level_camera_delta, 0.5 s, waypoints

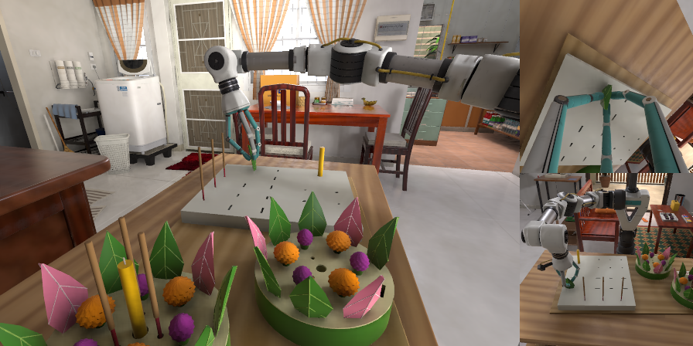R -25 240 795, 30 95 -6, 93 -31 -18, 13, tips 0 -12 200, 12 7 200, -11 7 200. Camera 1105, 0 35 94, 100 0 0

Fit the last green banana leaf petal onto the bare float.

R500484500500500500508t500526489i475482488m525483487
